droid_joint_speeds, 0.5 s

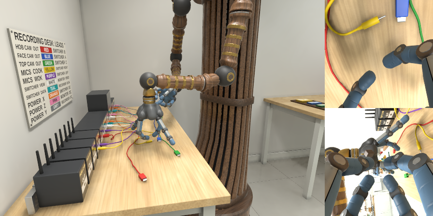R joints -60 -47 6 112 -116 -27 -6, 389 -74 189, 85 50 -16, -46 56 -69, 29, tips 0 -24 179, 25 0 179, 0 25 179, -25 0 179. L joints -30 5 16 91 -2 -96 26, 560 108 55, 1 0 -100, -98 -20 -1, 24, tips 0 22 163, 145 0 159, 0 -22 163, -146 0 157. Torso joints 601. Base. Camera 990 892 436, -52 -81 -25, -84 55 -3

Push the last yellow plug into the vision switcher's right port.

[0.00, 0.00, 0.00, 0.00, 0.00, 0.00, 0.00, 0.85, 0.000, 0.000, 0.000, 0.000, 0.000, 0.000, 0.000, 0.000, 0.000, 0.000, 0.000, 0.000, -0.07, -0.03, -0.02, 0.03, 0.01, 0.00, 0.79, 0.88, 0.000, 0.000, 0.000, 0.000, 0.000, 0.000, 0.000, 0.000, 0.000, 0.000, 0.000, 0.000, 0.000, 0.000, 0.000, 0.000]
